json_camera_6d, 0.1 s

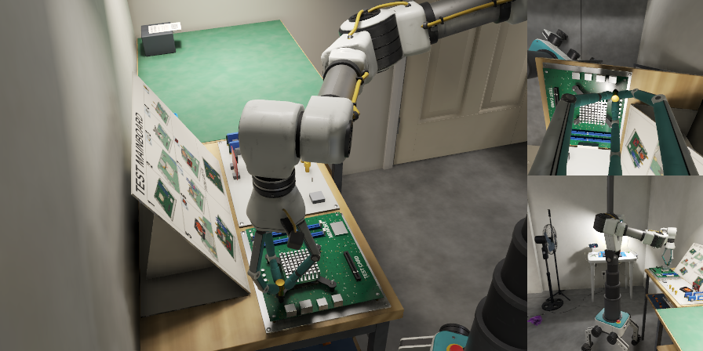R 27 176 805, 6 80 60, -98 -7 20, 10, tips 0 -12 199, 11 6 199, -9 6 200. Camera 681, -6 -80 -60
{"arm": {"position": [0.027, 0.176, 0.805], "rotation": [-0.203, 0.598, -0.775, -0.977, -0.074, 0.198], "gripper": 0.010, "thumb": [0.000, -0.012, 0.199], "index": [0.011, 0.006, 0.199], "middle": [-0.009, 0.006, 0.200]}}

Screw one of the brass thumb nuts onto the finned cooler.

{"arm": {"position": [0.027, 0.176, 0.805], "rotation": [-0.733, 0.439, -0.520, -0.678, -0.411, 0.609], "gripper": 0.000, "thumb": [0.000, 0.001, 0.195], "index": [-0.004, -0.001, 0.193], "middle": [0.007, -0.006, 0.192]}}
